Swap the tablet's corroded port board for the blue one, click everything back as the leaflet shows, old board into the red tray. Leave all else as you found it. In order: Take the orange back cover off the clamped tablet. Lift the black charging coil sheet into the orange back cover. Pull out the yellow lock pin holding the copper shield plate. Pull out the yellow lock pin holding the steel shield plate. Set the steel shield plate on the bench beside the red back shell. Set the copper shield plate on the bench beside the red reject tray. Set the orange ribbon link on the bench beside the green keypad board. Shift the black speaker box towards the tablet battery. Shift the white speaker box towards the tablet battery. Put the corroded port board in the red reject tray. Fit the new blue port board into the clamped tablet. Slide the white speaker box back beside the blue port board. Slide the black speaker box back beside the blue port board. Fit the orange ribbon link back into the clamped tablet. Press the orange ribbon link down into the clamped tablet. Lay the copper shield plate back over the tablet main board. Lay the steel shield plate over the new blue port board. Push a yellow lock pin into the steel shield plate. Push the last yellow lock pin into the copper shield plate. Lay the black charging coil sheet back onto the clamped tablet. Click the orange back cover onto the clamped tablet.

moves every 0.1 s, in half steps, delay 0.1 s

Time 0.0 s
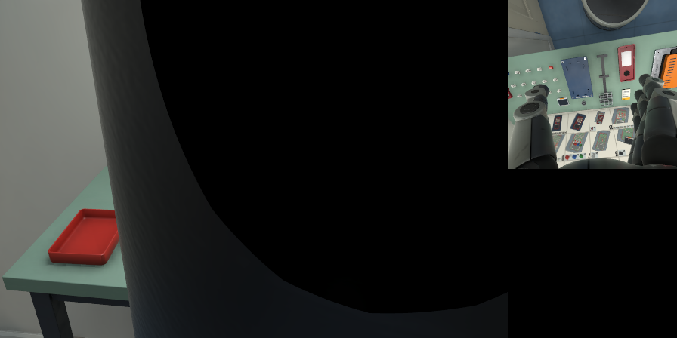C527 R622569379500600500404500529152t500408676i530590678m500590678r470590678e567476301

hold
B501500504
B503500513
B507500525
B510500538
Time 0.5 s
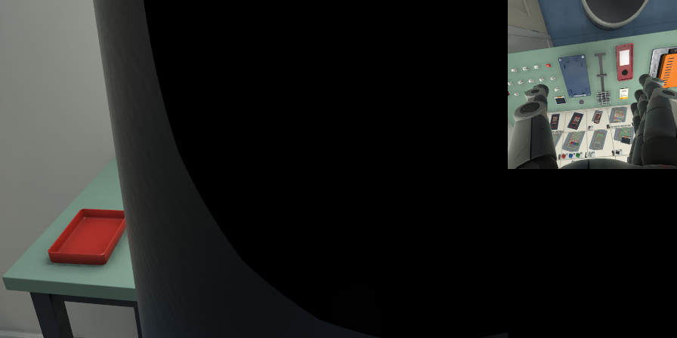C527 R620569382500600500403500526152t500408676i530590678m500590678r470590678e566476302

R497500503 B513501549
B515501558
B517501565
B519501570
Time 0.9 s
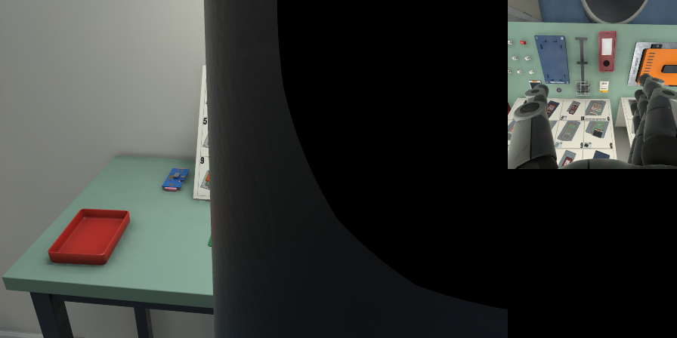C527 R601569398500600500401500511152t500408676i530590678m500590678r470590678e562476310

B520501574
R498500501 B520501576
B520501574
B519501570
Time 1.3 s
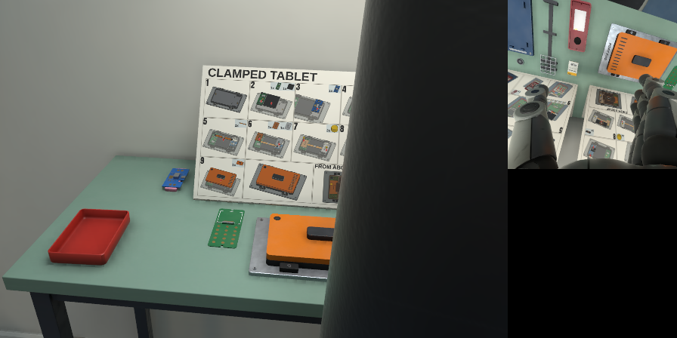C527 R570569416500600500401500488152t500408676i530590678m500590678r470590678e553476321

B517501565
B515501558
B513501548
R502500499 B510501536
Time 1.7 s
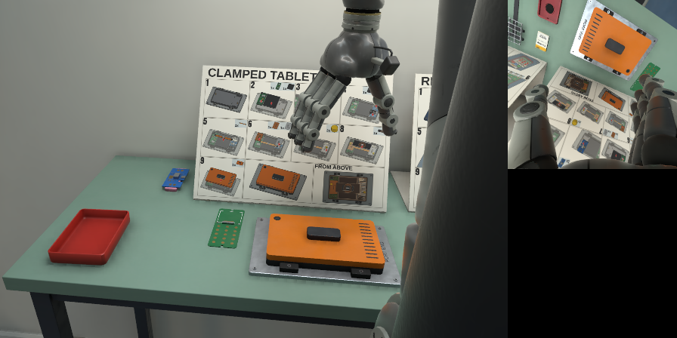C527 R542569425500600500405500469152t500408676i530590678m500590678r470590678e543476328

R504500498 B506500524
B503500511
R504500500
hold
